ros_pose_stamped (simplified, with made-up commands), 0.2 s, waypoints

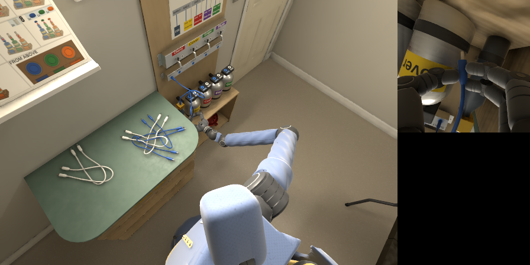R 778 -557 619, 96 -7 -26, -2 94 -33, 7, tips 0 -18 158, 15 12 161, -15 11 160. Base. Camera 154 46 1950, 32 -36 -88, -69 -72 5
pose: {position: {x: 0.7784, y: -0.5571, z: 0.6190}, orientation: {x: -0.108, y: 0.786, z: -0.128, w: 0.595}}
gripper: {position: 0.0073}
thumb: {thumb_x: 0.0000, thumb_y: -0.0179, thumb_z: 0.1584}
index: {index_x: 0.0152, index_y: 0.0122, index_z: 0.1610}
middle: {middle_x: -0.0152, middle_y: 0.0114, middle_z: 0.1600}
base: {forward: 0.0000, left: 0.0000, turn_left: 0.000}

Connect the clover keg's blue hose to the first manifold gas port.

pose: {position: {x: 0.7601, y: -0.5623, z: 0.6221}, orientation: {x: -0.108, y: 0.786, z: -0.128, w: 0.595}}
gripper: {position: 0.0000}
thumb: {thumb_x: 0.0000, thumb_y: -0.0049, thumb_z: 0.1513}
index: {index_x: 0.0152, index_y: -0.0008, index_z: 0.1539}
middle: {middle_x: -0.0152, middle_y: 0.0012, middle_z: 0.1546}
